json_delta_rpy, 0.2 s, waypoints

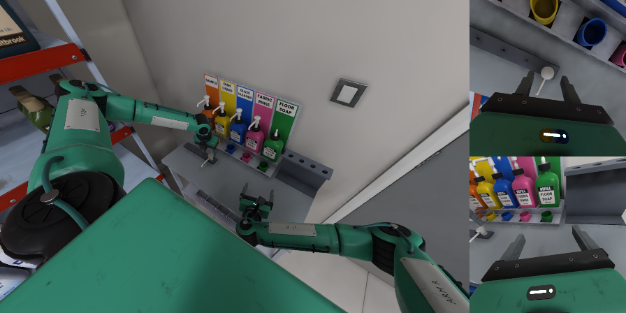R 463 145 107, 92 25 -29, 26 -96 0, 100. L 539 478 79, 14 4 -99, 21 -98 -1, 56. Base. Camera 120 45 732, 54 35 -76, 55 -84 0

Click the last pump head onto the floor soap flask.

{"right": {"position": {"x": -0.2, "y": 0.1, "z": 0.0}}, "left": {"position": {"x": 0.6, "y": 1.0, "z": 0.7}, "rotation": {"roll": 0.0, "pitch": -0.1, "yaw": 0.0}}, "base": {"forward": 0.0, "left": 0.1, "turn_left": 0.0}}
